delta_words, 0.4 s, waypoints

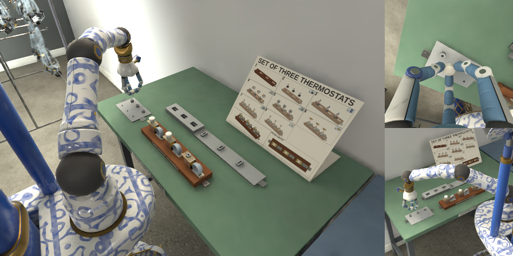R -292 629 1017, 0 100 1, 61 1 -79, 20, tips 0 -17 147, 16 10 146, -15 9 147. Base. Camera 1559, -1 65 76, 100 2 0

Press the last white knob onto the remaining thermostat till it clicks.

R right 88 up 22 near 115 tipnear 1 cw 1 tipright 1 close 15t500507497i492496496m508494496 B500500500
